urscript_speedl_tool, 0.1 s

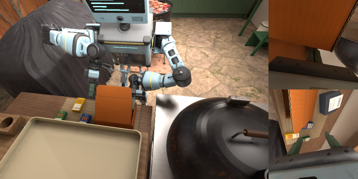R -260 545 439, -30 83 -48, 29 -40 -87, 78. L -49 683 406, -8 5 -100, 99 7 -8, 2. Base. Camera 1642, -4 78 62, 100 5 0

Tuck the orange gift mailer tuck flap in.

speedl(in_tool([0.166, 0.126, -0.051, 0.71, 0.55, 0.56]), a=5) # right
rq_move(75) # right
speedl(in_tool([0.000, 0.000, 0.000, 0.00, 0.00, 0.00]), a=5) # left
rq_move(255) # left
set_base([0.000, 0.000, 0.00])
